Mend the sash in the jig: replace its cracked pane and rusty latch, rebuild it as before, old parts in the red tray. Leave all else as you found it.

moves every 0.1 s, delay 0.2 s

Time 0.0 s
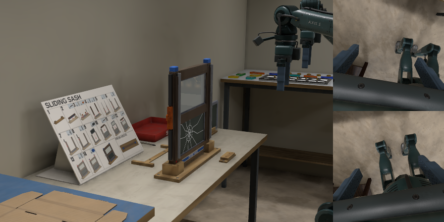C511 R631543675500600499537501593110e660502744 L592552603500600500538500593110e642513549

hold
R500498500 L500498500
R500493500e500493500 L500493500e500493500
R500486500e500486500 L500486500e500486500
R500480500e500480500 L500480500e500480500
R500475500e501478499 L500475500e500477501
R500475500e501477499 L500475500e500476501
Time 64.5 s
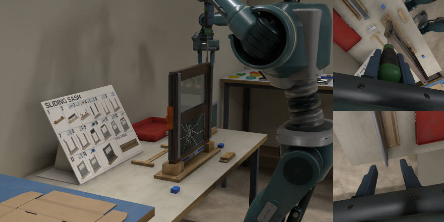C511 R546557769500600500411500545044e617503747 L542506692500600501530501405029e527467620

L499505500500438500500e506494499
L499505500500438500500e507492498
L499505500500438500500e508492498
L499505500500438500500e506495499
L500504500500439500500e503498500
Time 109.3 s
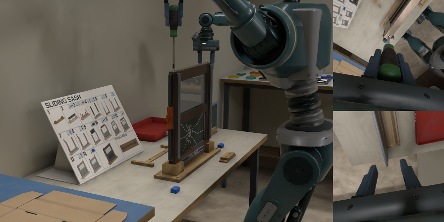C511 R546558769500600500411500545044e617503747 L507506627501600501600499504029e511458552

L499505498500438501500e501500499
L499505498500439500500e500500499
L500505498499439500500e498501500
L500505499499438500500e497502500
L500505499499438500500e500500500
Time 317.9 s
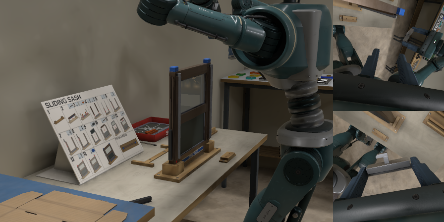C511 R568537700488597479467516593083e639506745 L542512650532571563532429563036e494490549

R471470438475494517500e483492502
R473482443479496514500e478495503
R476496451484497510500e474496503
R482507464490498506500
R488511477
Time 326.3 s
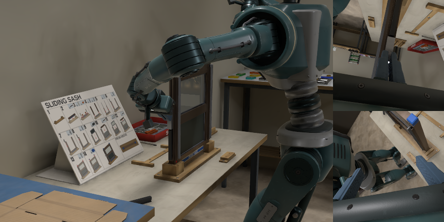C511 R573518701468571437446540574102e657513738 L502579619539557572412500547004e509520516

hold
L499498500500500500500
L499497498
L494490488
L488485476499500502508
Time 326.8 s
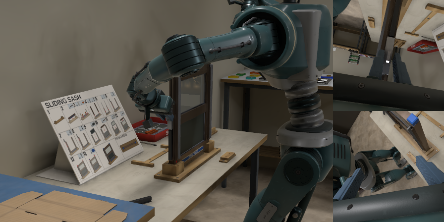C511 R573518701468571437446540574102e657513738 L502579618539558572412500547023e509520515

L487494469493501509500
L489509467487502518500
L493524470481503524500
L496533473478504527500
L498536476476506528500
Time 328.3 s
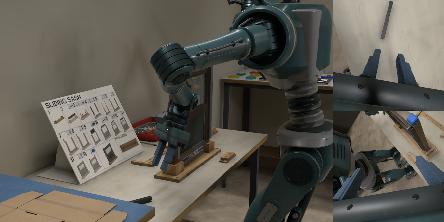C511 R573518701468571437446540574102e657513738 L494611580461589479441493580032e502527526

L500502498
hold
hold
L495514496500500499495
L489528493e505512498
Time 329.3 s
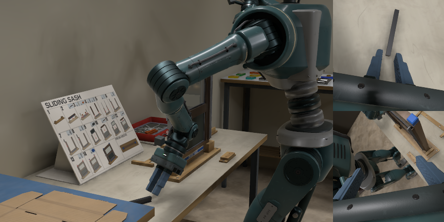C511 R573518701468571437446540574102e657513738 L489628573453582467443500582024e501537533

L499503499
hold
L500500500500501500495
hold
L500500500500500500495
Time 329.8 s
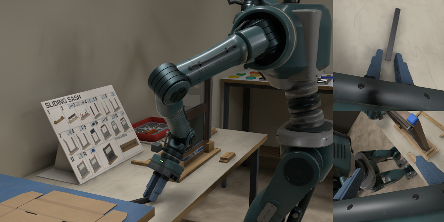C511 R573518701468571437446540574102e657513738 L487631572453582467443500582024e501539533

hold
L500499500500500500496
hold
L500500500500500500497
hold
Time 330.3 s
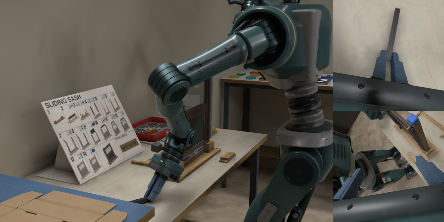C511 R573518701468571437446540574102e657513738 L487631572453582468443500582011e501538533

hold
hold
L500485500501500499500
L501467502502499498500e501480486
L502451505507498496500e506469475
L504444510513498493500e514464466
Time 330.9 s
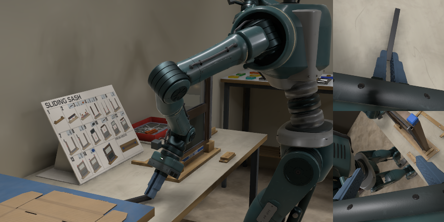C511 R573518701468571437446540574102e657513738 L487627572453583468443500582009e502537532

L505440515520496489500
L507440520525494486500
L508440523528493483500
L509439524528493481500
L509438524528493480500
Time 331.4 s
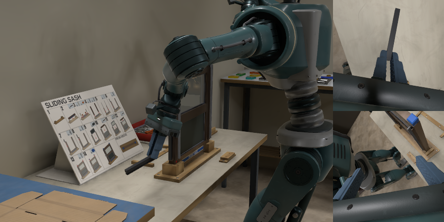C511 R573518701468571437446540574102e657513738 L490597579470595494436485576009e511520514

L509437524527493479500
L508436524526493477500
L508435524525494476500
L508434523524495475500
L509433522523495474500
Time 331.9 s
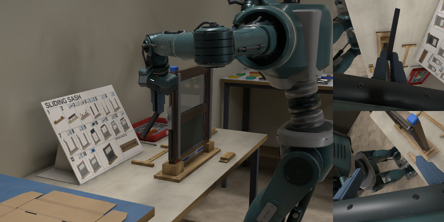C511 R573518701468571437446540574102e657513738 L495564591504592539421479558009e525513502

L508434525520496474500
L507437529517497477500
L507445534513498482500
L506455537508499489500e476491519
L504470532504500495500e477490520
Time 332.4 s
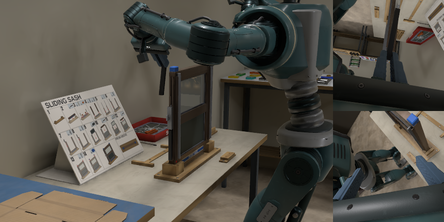C511 R573518701468571437446540574102e657513738 L499530604534564569412496547009e522512504

L503482524e483491516
L501492513
hold
hold
hold
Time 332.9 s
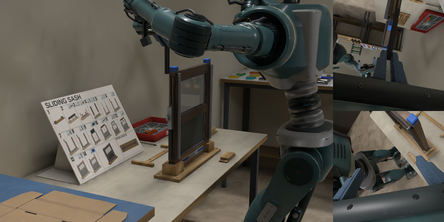C511 R573518701468571437446540574102e657513738 L501519616539558572412500547009e513508512

hold
L504502509
L508504516
L509505517
L506504512
L503507505
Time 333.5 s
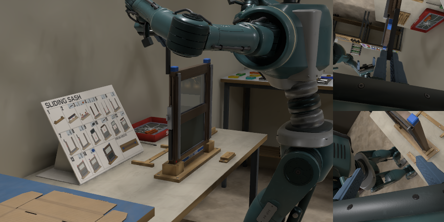C511 R573518701468571437446540574102e657513738 L502519618539557572412500547009e511508514

L501510501
L500512500
L499512499
L499507499
hold
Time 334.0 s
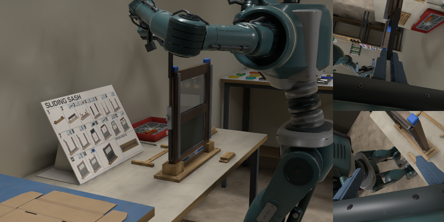C511 R573518701468571437446540574102e657513738 L504524622539557572412500547009e510508515

hold
hold
L500513500
L500527500
L500536500
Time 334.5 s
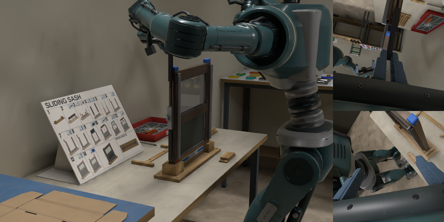C511 R573518701468571437446540574102e657513738 L504526622539557572412500547009e510509514

L500536499
L501530499
L500521500
L500515500
L500512500
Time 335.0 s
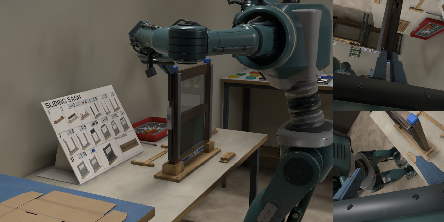C511 R573518701468571437446540574102e657513738 L504542622539557573412500547009e512512513

L500507500
hold
hold
hold
L500501500499500500517
hold
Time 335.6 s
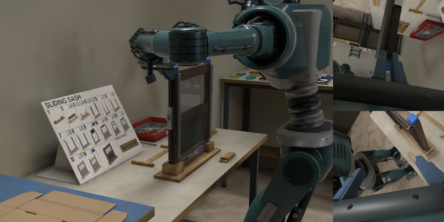C511 R573518701468571437446540574102e657513738 L504546622539557573412499547009e512513513

hold
L499497498500500500536
L494489487
L486480475
L480472464
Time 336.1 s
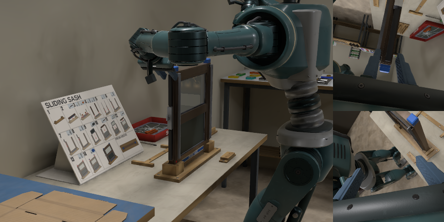C511 R573518701468571437446540574102e657513738 L504546622539557572412500547035e512513513

L478469461
L482474467
L488481477
L494491488
L497497496
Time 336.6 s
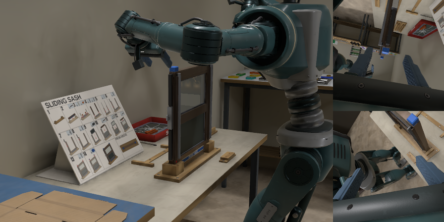C511 R573518701468571437446540574102e657513738 L495533605538557573412499547060e519512506

hold
hold
hold
hold
hold
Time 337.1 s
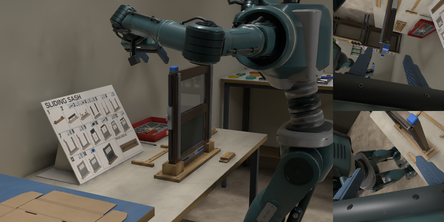C511 R573518701468571437446540574102e657513738 L494530602538557572412500547060e520512506

hold
hold
hold
hold
hold
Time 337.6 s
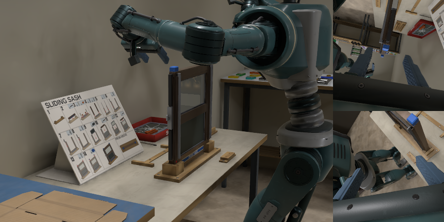C511 R573518701468571437446540574102e657513738 L494530602538557572412500547060e520512506

done
